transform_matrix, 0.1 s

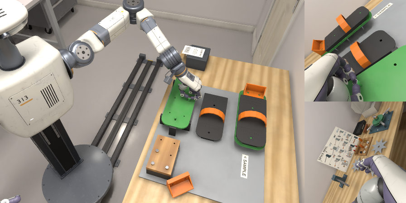R 484 -255 328, 64 74 -20, 69 -67 -29, 96, tips 15 -12 123, 21 106 124, 4 106 125, -13 107 122, -28 104 102. L 453 489 86, 0 0 -100, -92 -40 0, 2, tips 18 -34 106, 18 -57 108, 7 -44 65, -10 -42 57, -21 -41 52. Base. Camera 788 -139 880, -43 48 -76, 75 66 -1
right matrix: 0.352 0.686 0.637 0.484 -0.049 -0.666 0.744 -0.255 0.935 -0.293 -0.201 0.328; gripper: 0.096; thumb: 0.015 -0.012 0.123; index: 0.021 0.106 0.124; middle: 0.004 0.106 0.125; ring: -0.013 0.107 0.122; little: -0.028 0.104 0.102
left matrix: 0.399 -0.917 -0.001 0.453 -0.917 -0.399 -0.002 0.489 0.001 0.001 -1.000 0.086; gripper: 0.002; thumb: 0.018 -0.034 0.106; index: 0.018 -0.057 0.108; middle: 0.007 -0.044 0.065; ring: -0.010 -0.042 0.057; little: -0.021 -0.041 0.052
base: 0.000 0.000 0.000

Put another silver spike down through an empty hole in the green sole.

left matrix: 0.399 -0.917 0.000 0.452 -0.917 -0.399 -0.001 0.489 0.001 0.001 -1.000 0.070; gripper: 0.000; thumb: 0.017 -0.037 0.105; index: 0.019 -0.054 0.106; middle: 0.007 -0.045 0.065; ring: -0.010 -0.041 0.058
